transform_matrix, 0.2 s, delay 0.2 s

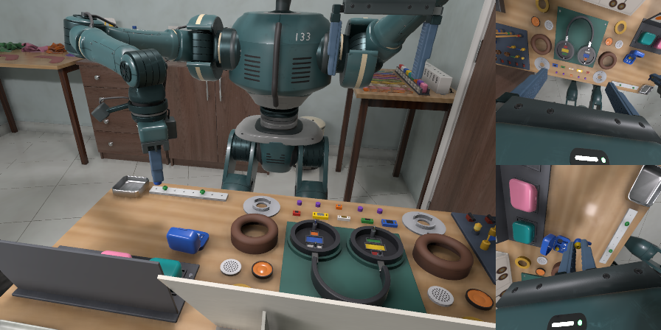R 472 -203 938, 0 -1 -100, -86 -51 1, 12. L 494 175 1168, 0 0 -100, 0 -100 0, 110. Base. Camera 1017 75 1268, -87 -15 -47, -17 99 1
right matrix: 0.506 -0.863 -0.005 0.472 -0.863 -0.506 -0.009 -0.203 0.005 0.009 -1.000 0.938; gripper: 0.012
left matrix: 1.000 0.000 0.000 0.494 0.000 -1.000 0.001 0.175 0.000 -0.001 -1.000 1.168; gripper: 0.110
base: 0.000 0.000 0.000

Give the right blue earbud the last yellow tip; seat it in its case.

right matrix: 0.480 -0.877 0.002 0.512 -0.877 -0.480 -0.009 -0.144 0.009 0.003 -1.000 0.918; gripper: 0.005
left matrix: 1.000 0.000 0.000 0.494 0.000 -1.000 0.000 0.175 0.000 0.000 -1.000 1.168
